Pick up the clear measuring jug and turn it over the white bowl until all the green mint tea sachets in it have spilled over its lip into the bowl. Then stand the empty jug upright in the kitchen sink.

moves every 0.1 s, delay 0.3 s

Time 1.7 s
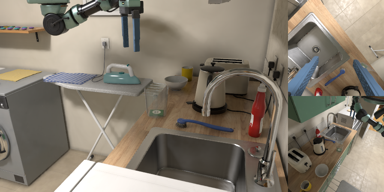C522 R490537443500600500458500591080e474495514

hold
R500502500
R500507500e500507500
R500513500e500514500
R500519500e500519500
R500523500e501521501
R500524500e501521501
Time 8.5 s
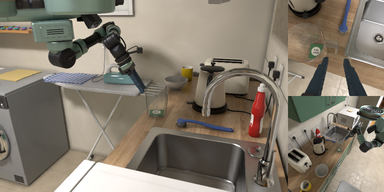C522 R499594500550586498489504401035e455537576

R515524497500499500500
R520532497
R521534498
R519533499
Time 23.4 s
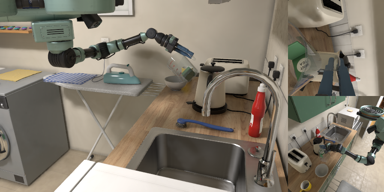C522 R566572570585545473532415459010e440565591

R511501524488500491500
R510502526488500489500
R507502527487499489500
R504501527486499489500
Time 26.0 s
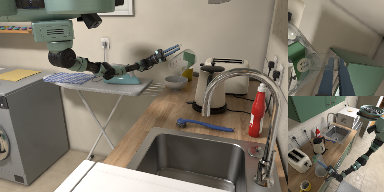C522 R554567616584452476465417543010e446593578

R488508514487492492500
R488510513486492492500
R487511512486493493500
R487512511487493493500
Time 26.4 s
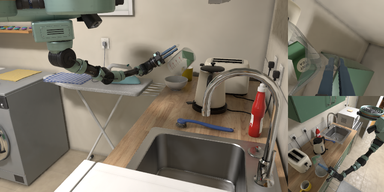C522 R549570622581442494453429552010e443602573

R488511508488493493500
R490510506490494495500
R494505504494497497500
hold
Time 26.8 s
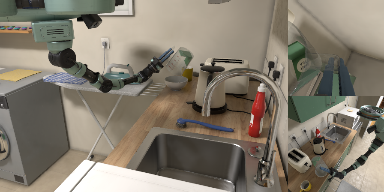C522 R544575627574434515440446559010e442611565

R499499500500500499500
hold
hold
R521441493
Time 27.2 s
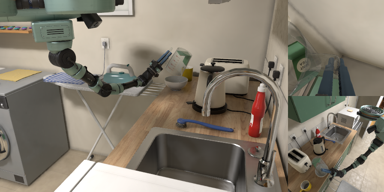C522 R542577629571433523436453560010e441613563

R535401488
R508474495
R477565507
R493519504
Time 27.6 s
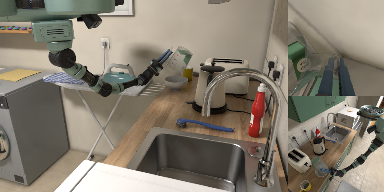C522 R548560627570432522435453560010e446608565

R521435493
R505480495
R477564507
R494520505
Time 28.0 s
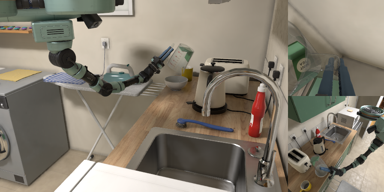C522 R548560627570433522435453560010e446608565

R522435493
R506480495
R474573508
R473579512
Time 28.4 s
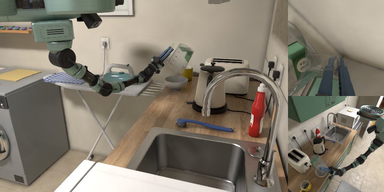C522 R548560627570433522435453560010e446608565

R489528504
hold
R499500499
R500500501500500500500
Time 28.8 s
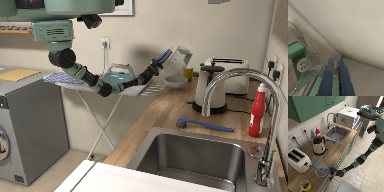C522 R542577629571433523436453560010e441613563

R503494499504501504500
R505487496508501508500
R505485495511501510500
R507485494513502511500
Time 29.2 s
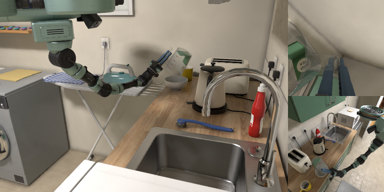C522 R542577628571434522436451560010e441613564

R509486493514503512500
R509487491513503512500
R509490491513502512500
R509492491514502512500
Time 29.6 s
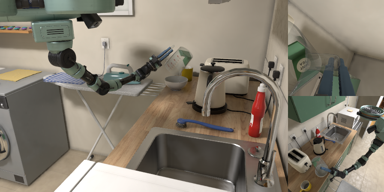C522 R545570626582443509447432550010e437610571

R509495490514502512500
R510497490514502512500
R510500490513502512500
R510502489513503512500
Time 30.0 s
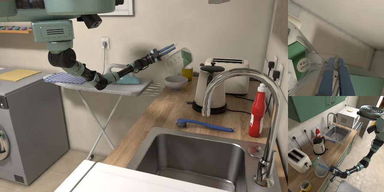C522 R549566622591459495464414535010e433604579

R510504488514503512500
R510506488514502512500
R510508485514502513500
R509510482513502513500
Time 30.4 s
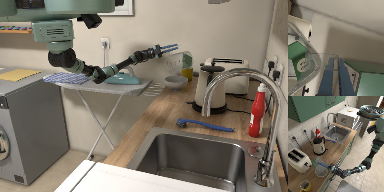C522 R554567617597479485482403516010e432596585

R507513480513502512500
R507513476514503512500
R506508472514503512500
R505503469514502512500
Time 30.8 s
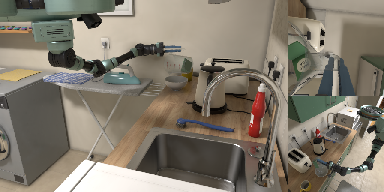C522 R558571610598502480501400496010e430588589

R503500467514502513500e500474508
R502499464514503513500e503471506
R501501460514503512500
R499503458514502512500
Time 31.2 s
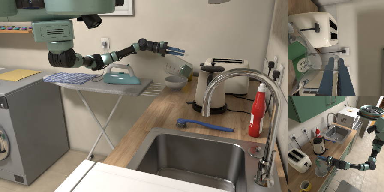C522 R560574597595525480519405474010e429578593

R496505457513502513500
R495507456513503513500
R495511456514503512500
R494514457514502512500
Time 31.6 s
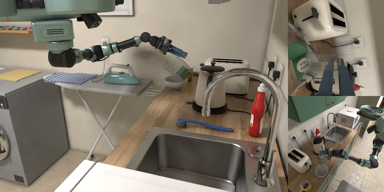C522 R560575580587546484535418454010e432564594

R492516457514502513500
R490518457514503513500
R489520458514503513500
R488523459514502513500
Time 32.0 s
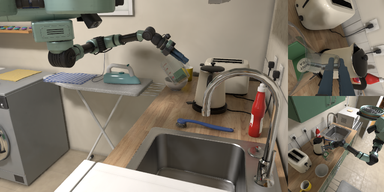C522 R557581561576564493546438437010e440552590

R487525460514502512500
R486528461514502512500
R485530463514502513500
R484532464513503513500
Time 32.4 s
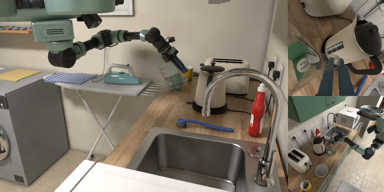C522 R552590542563578506554463424010e452545581

R485535468513502512500
R486535473511502510500
R490531482508502507500
R494526491505501504500
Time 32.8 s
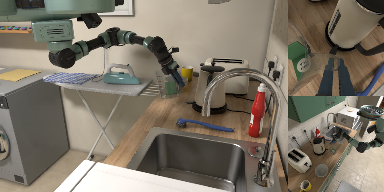C522 R545604526548585521555489417010e466544566

R497520497
R499514499500500501500
R500507500
hold
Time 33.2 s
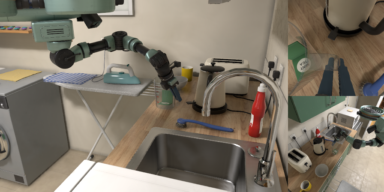C522 R542617520541586530554503416010e471549560

hold
R500501500500500500525
hold
hold
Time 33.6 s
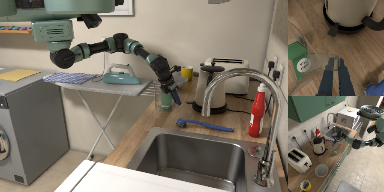C522 R542620520540586530554504416010e471550559

hold
hold
hold
R497493497
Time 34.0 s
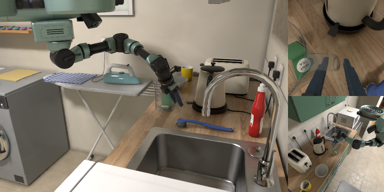C522 R542620520540586530554504416035e471550559

R491481493
R485468490
R482460488500502501500
R483461490499506504500
R486469494499511507500
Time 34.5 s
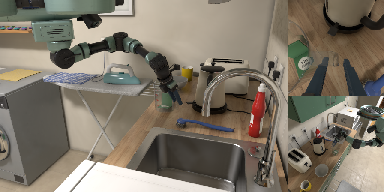C522 R539614518540586530554504416035e470545559

R490478499499514509500
R493484503498515510500
R495488508498516510500
R496490511498516509500
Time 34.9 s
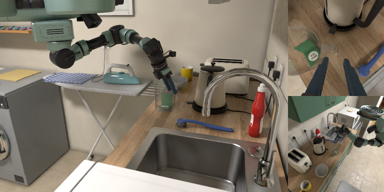C522 R532599514538589524543506410035e466538562

R497492515498515509500
R499494520499515509500
R501496524499516509500
R502498529498516510500
